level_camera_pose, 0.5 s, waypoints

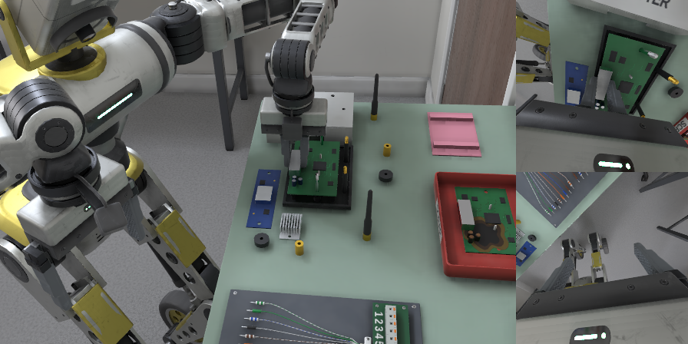R -223 512 440, 0 100 0, -56 0 -83, 110. L 20 682 810, 0 100 -1, 99 0 -15, 19. Base. Camera 725, -5 66 75, 100 7 0
R444628360500600500444500417110 L505670452500600499599500485019 B500500500

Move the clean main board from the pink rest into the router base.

L505673452500600499599500485009
